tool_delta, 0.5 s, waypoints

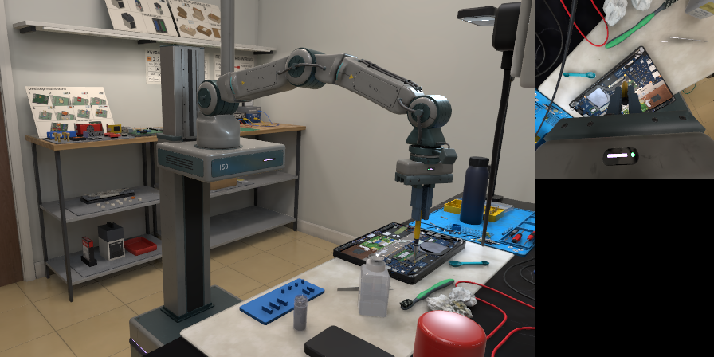R 344 274 865, 2 100 -1, -98 2 -22, 10. Base. Camera 409, 1 23 97, 100 -2 0

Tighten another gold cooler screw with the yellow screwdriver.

R500500506500500500490
